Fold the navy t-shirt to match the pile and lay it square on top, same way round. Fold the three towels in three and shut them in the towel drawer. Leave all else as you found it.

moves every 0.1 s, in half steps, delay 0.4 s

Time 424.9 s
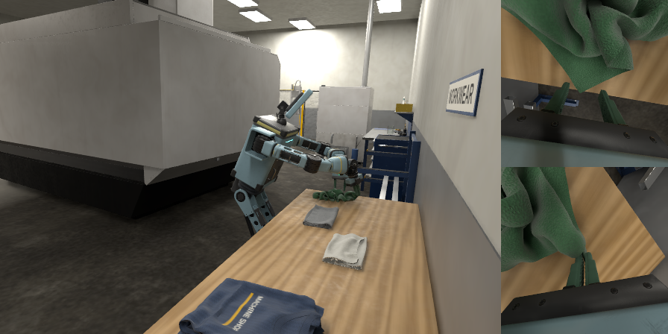C512 R682658760534594503586468540005e594600724 L662665805500600500411500546054e647601879

L502512500
hold
hold
L500506500500500500494
hold
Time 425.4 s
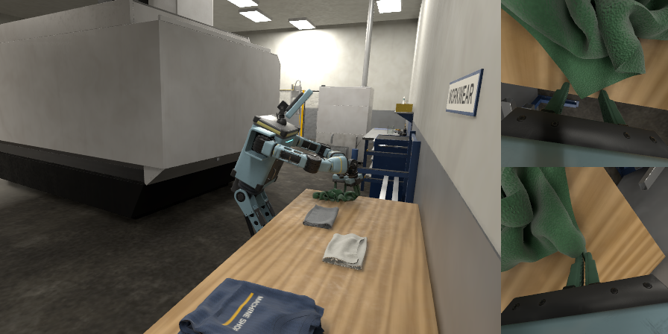C512 R682658759534594503586468540005e594600724 L663671805500600500411500546054e647604878

hold
hold
L500506502502500500494
hold
hold
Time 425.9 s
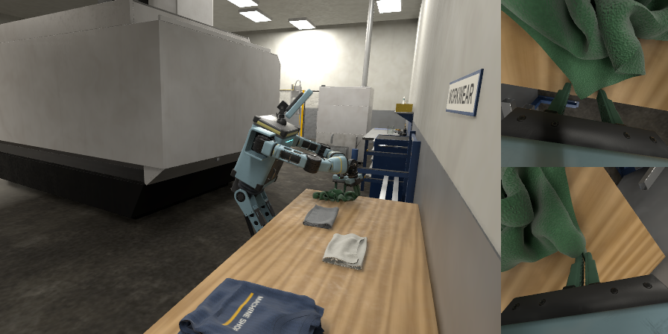C512 R682658759534594503586468540005e594600724 L663671805500600499411500546049e647604878

L500506500500500500493
hold
L500506502
hold
L500506502500500500494
